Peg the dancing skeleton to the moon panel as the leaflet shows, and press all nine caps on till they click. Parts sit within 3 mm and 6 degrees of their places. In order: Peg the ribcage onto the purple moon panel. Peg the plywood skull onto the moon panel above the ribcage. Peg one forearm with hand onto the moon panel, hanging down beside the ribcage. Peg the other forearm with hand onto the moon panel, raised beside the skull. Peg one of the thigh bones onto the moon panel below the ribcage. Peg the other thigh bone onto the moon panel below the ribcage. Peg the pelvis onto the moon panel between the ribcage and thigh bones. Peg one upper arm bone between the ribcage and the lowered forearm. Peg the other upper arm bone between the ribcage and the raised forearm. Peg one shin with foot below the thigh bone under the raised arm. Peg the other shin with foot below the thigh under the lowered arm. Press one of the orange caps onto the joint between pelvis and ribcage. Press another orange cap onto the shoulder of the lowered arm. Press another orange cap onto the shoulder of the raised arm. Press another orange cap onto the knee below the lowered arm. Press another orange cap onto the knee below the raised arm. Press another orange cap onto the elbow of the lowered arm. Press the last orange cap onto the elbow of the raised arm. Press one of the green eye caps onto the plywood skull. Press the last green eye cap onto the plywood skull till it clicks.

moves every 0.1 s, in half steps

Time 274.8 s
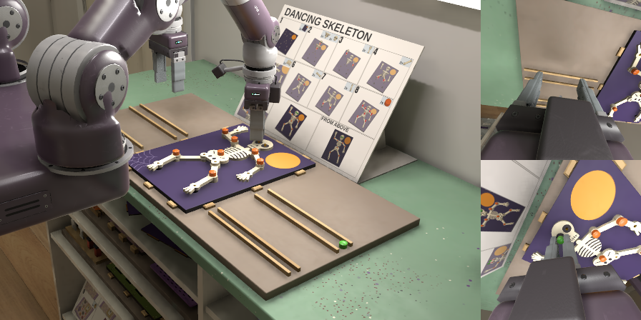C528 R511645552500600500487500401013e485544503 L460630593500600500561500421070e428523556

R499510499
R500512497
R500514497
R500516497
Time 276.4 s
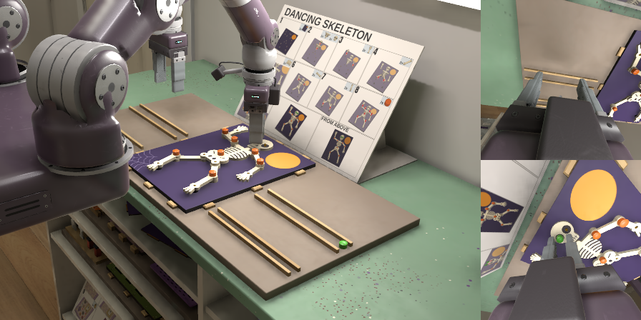C528 R511645552500600500488500401022e485545504 L460630593500600500561500421070e428523556

R516464456496490504500
R525470425491482506508
R535480399489476511500
R541492382487472515500
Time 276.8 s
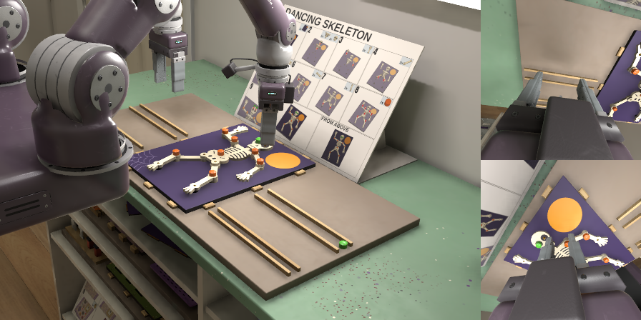C528 R517640535495600494502494400030e489537497 L460630593500600500561500421070e428523556

R544498373486470520500
R544500370487468521500
R544500368491468523500
R544502368495470524500
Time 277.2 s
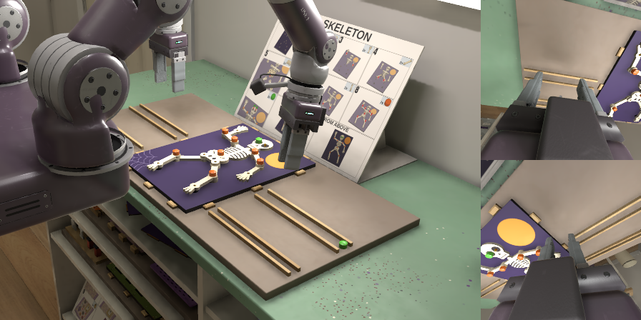C528 R527640508482597485526490404030e500535486 L460630593500600500561500421070e428523556

R544502368501472521500
R544504368504472518500
R543504369507472513500
R541504370506472509500
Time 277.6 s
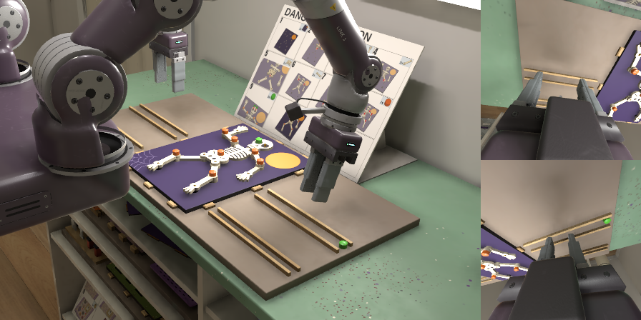C528 R536641481473595484546498411030e510534471 L460630593500600500561500421070e428523556

R538502382503474506500
R535500399500478503500
R526500421497482503500
R519500442496486501500
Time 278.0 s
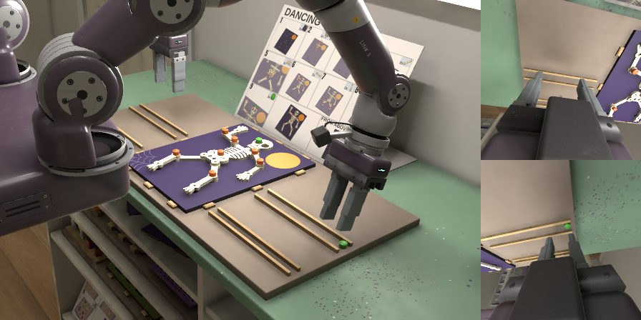C528 R543642462473594481559501419030e515535459 L460630593500600500561500421070e428523556

R510498465496490501500
R504498482
hold
hold
hold
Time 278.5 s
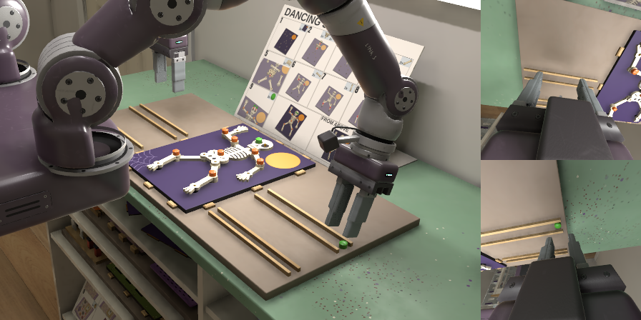C528 R544642459473594479561500421030e516535457 L460630593500600500561500421070e428523556

hold
hold
R497498500
R496498501
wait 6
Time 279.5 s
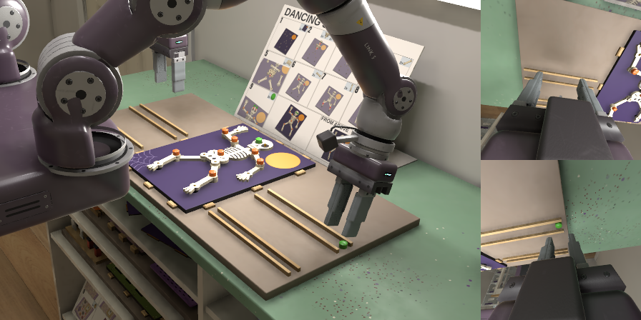C528 R544642459473594479561500421030e515535458 L460630593500600500561500421070e428523556

R501510501500500500496
R503522503
R503530503 L499498499
R500530500
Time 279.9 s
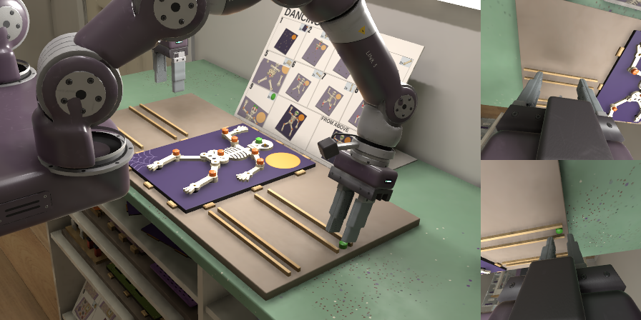C528 R545646459473594479561500421026e517539458 L460630593500600500561500421070e428523556

R497522500
R497510500
R500502500
R499500499501500499474
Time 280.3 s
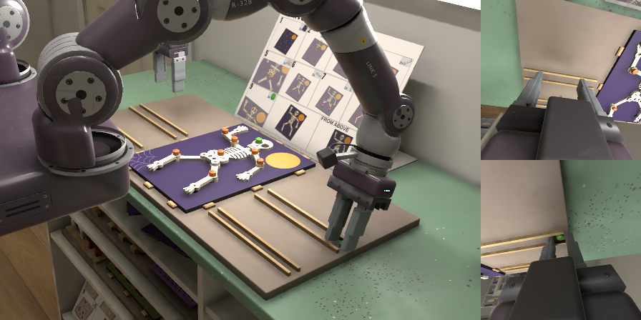C528 R545649460473594479561500421026e518541459 L460630593500600500561500421070e428523556

hold
R499498499500500500500
hold
hold
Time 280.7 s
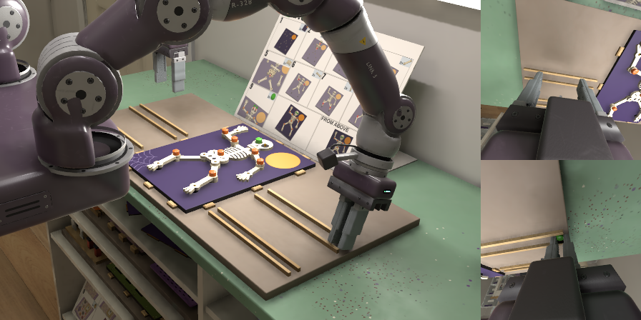C528 R545650459473594479561500421013e518541458 L460630593500600500561500421070e428523556

hold
R494482506500496500500
R493466515500488500500
R485456542500472500500
